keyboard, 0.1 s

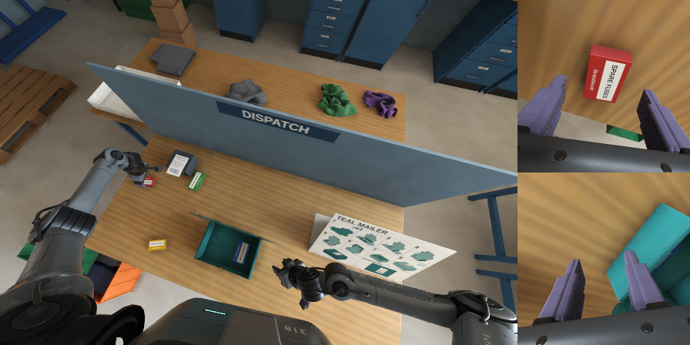R 90 797 -102, -32 94 11, -86 -24 -45, 44. L -596 850 300, -33 94 1, -3 0 -100, 78. Base. Head 10 69. Camera 1720, 0 93 36, 100 0 0

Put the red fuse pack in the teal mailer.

-
